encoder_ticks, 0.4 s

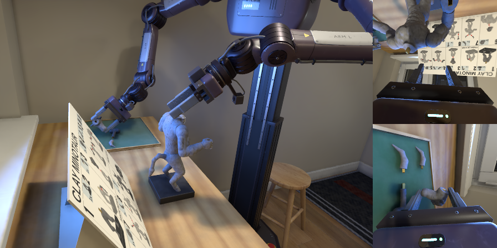R joints 27 65 -96 79 28 -35 14, 433 -494 69, 68 -35 -64, 57 -29 77, 67. L joints 43 39 -66 102 -31 -30 68, 549 -6 286, 53 -53 -66, 70 71 -1, 56. Torso joints 945. Base. Camera 1006 368 474, -76 -55 -36, -61 79 8
2353,2787,952,2951,2371,1654,2203,67,2541,2490,1297,3213,1701,1709,2816,56,945,0,0,2048

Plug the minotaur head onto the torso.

2275,2785,1059,2951,2364,1671,2609,57,2563,2521,1257,3168,1770,1709,2697,56,945,0,0,2048
